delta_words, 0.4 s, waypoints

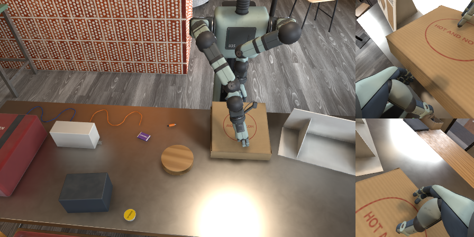R 272 926 794, 22 90 38, 10 37 -92, 63, tips 13 -2 104, 20 81 105, 4 67 104, -8 33 56. L 258 923 1032, -59 80 -13, -80 -57 18, 69, tips 13 2 104, 19 -79 106, 3 -81 105, -10 -81 102. Base. Camera 1016, -3 71 71, 100 4 0

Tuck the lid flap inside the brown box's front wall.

R down 14 away 7 tipaway 2 cw 1 open 13t500501500i500500500m501527502r500500499 L left 1 near 9 cw 1 open 1t500500500i508498499m500500500r500500500 B500500500
